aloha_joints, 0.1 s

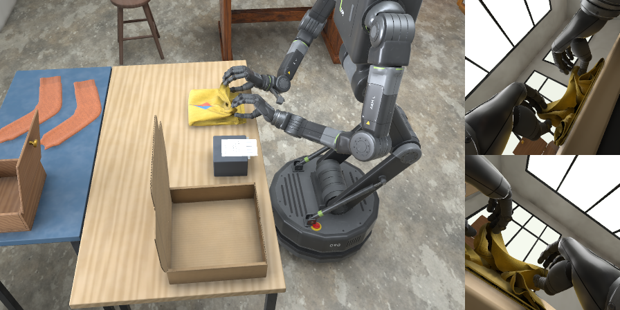R joints 13 24 -65 82 -109 -63 130, 452 -67 59, 95 15 -26, 25 9 96, 23, tips 15 28 124, 21 66 125, 4 65 125, -12 66 122, -27 68 110. L joints 5 29 -56 93 -116 -45 110, 430 71 58, 95 -8 -30, -22 50 -84, 23, tips 15 -28 124, 21 -66 125, 4 -66 125, -13 -66 122, -27 -68 109. Torso joints 361. Base. Camera 527 1268 1088, -5 -69 -73, -100 7 0
[0.090, 0.512, -0.985, 1.617, -2.026, -0.782, 1.919, 0.24, 0.015, -0.028, 0.124, 0.021, -0.066, 0.125, 0.004, -0.066, 0.125, -0.013, -0.066, 0.122, -0.027, -0.068, 0.109, 0.220, 0.421, -1.134, 1.436, -1.899, -1.098, 2.262, 0.24, 0.015, 0.028, 0.124, 0.021, 0.066, 0.125, 0.004, 0.065, 0.125, -0.012, 0.066, 0.122, -0.027, 0.068, 0.110, 0.361, 0.000, 0.000, 0.000]

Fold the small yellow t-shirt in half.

[0.074, 0.522, -0.979, 1.642, -2.016, -0.776, 1.902, 0.24, 0.015, -0.027, 0.124, 0.021, -0.066, 0.125, 0.004, -0.066, 0.125, -0.013, -0.066, 0.122, -0.027, -0.068, 0.109, 0.205, 0.433, -1.134, 1.463, -1.897, -1.098, 2.248, 0.24, 0.015, 0.028, 0.124, 0.021, 0.066, 0.125, 0.004, 0.065, 0.125, -0.012, 0.066, 0.122, -0.027, 0.068, 0.110, 0.361, 0.000, 0.000, 0.000]
